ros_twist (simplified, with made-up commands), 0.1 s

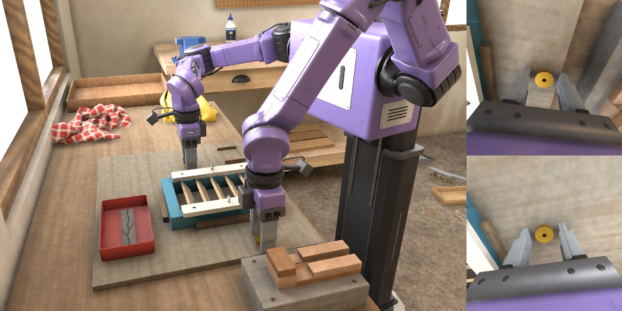R 462 -129 833, 0 0 -100, -22 -98 0, 46. L 462 243 832, 0 0 -100, 21 98 0, 46. Base. Camera 813 788 1309, -42 -80 -42, -88 47 -1

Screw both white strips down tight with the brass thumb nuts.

right_twist: {linear: {x: 0.000, y: 0.000, z: 0.000}, angular: {x: 0.00, y: 0.00, z: 0.00}}
right_gripper: {position: 0.046}
left_twist: {linear: {x: 0.000, y: 0.000, z: 0.000}, angular: {x: 0.00, y: 0.00, z: 0.00}}
left_gripper: {position: 0.046}
cmd_vel: {linear: {x: 0.000, y: 0.000}, angular: {z: 0.00}}
